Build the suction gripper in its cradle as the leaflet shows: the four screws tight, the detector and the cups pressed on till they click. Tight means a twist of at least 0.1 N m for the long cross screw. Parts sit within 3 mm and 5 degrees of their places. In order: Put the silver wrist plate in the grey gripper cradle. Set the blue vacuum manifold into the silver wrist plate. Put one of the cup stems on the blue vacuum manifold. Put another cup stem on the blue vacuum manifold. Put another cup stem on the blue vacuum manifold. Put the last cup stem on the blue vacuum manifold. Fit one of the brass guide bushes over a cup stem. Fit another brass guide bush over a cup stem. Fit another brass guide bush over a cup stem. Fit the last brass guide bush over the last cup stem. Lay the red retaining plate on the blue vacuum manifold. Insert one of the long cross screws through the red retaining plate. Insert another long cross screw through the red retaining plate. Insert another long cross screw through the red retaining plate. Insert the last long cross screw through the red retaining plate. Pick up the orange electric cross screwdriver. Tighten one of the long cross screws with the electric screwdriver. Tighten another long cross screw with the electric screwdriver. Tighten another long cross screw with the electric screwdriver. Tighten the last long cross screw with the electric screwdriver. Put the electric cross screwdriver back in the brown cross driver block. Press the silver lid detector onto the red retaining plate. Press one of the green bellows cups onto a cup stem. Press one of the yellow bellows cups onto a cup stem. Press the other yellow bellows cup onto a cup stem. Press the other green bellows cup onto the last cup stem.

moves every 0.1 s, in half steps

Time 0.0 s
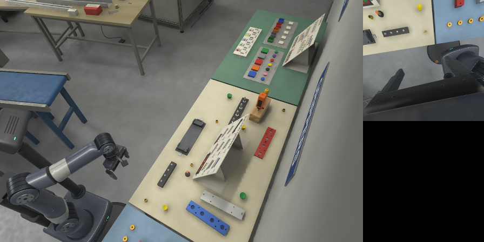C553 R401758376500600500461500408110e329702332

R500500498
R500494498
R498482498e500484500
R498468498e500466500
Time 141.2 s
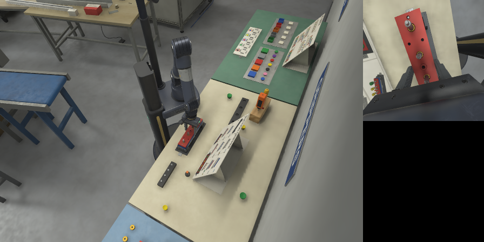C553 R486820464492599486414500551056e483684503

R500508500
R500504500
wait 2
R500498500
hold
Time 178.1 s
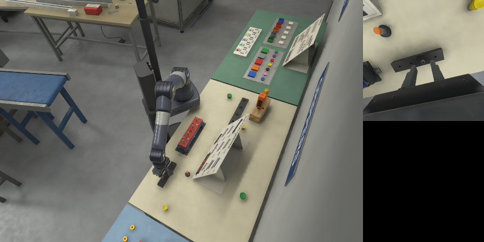C553 R443821393500600500449500414037e459719464

R500500502
R502510502
R502520502500500500488
R502526502
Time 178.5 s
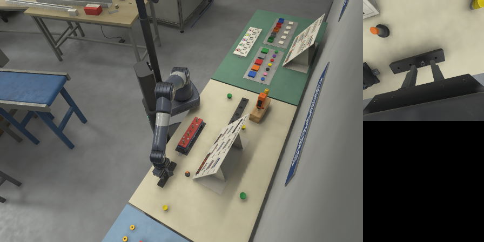C553 R443824393500600500449500414037e458721463

R500528502
R500520502
R502510502
R502502502
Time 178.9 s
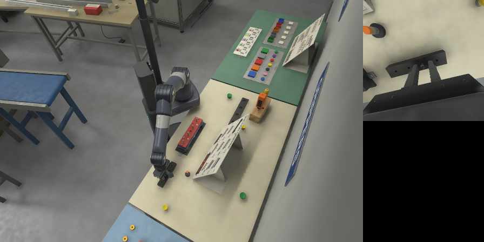C553 R443828393500600500449500414027e458723461

hold
R500498502500500500475
hold
hold
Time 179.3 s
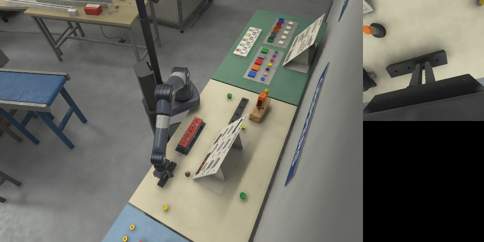C553 R443828393500600500449500414011e458723461

hold
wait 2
R502490502
R500480502
R500468502
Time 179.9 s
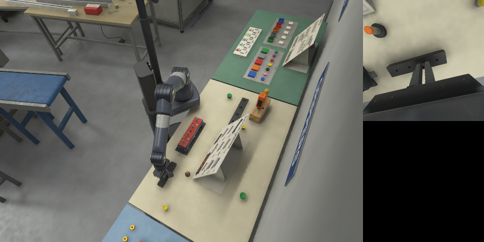C553 R443827393500600500449500414010e458722462

R502464504
R508456513500502500500
R515448528500506500500
R528442549500510500500
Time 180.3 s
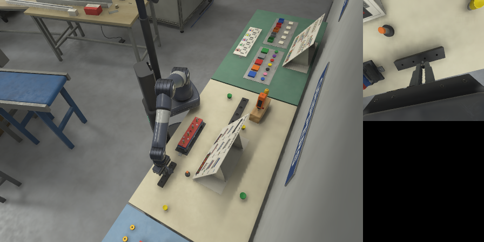C553 R444819394500600500448500414010e460715466

R538442570500514500500
R544448582500514500500
R546454585500514500500
R548460587502514500500
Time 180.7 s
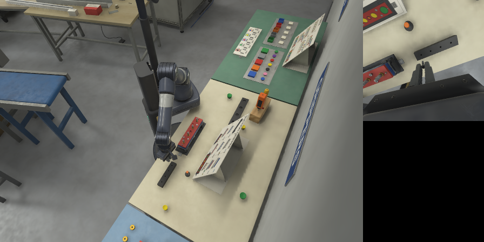C553 R452808409500600499440499420010e465699480

R548464587502514500500
R548468589502514500500
R548472589502516498500
R551476591502516498500
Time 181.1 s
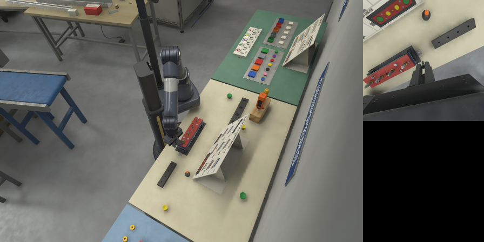C553 R464800431500600499430500428010e470687495

R551478591500514500500
R551482591500514500500
R551486591502514500500
R551492593502514500500
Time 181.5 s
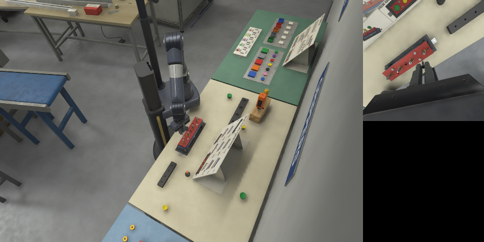C553 R474796450500600499423499436010e474680512

R551496593502514500500
R551506591500514500500
R548516587500514498500
R543530578502514498500
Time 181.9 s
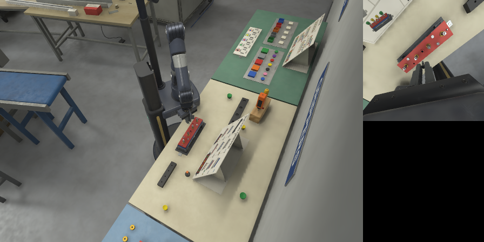C553 R485798470500600499417499445010e476677526

R535540562502512500500
R523546540502508500500
R512546521500506498500
R505538507
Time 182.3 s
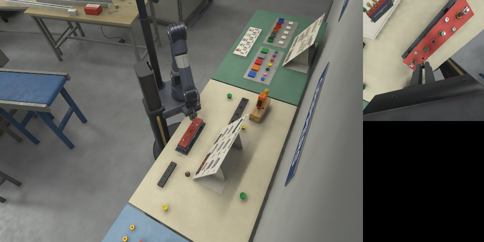C553 R490807480500600500413500451010e479677523

R502528504
R502516500
R500508500
hold
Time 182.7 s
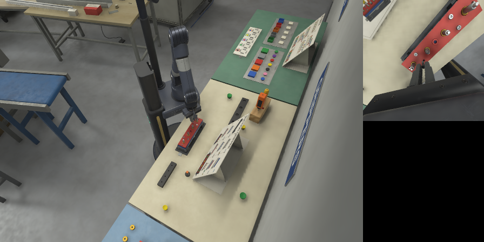C553 R490811480501600499413500451010e480678518

hold
hold
R500502500502500502500
R498504498504500504500
R498506498
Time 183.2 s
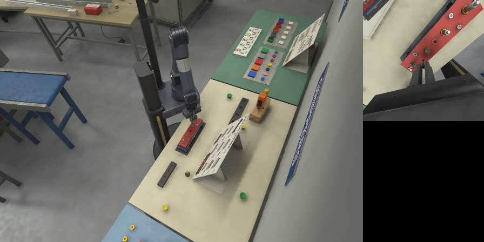C553 R490812480499600501413500451010e481679517

R500506500
R500508500
R500510500
R500512500
